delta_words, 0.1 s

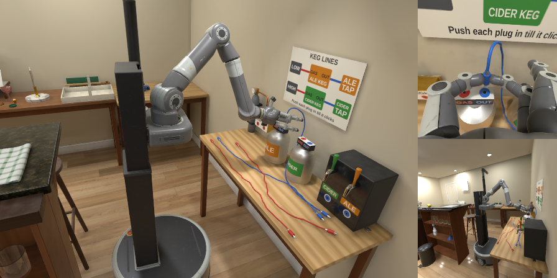R 465 560 1350, 90 26 36, 37 0 -93, 8, tips 0 -18 158, 30 93 177, 0 13 161, -30 93 177. Base. Camera 1610, 2 47 88, 100 -4 0

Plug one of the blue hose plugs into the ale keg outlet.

R down 6 tipaway 0 close 8t500510494i500500500m500483490r500500500 B500500500
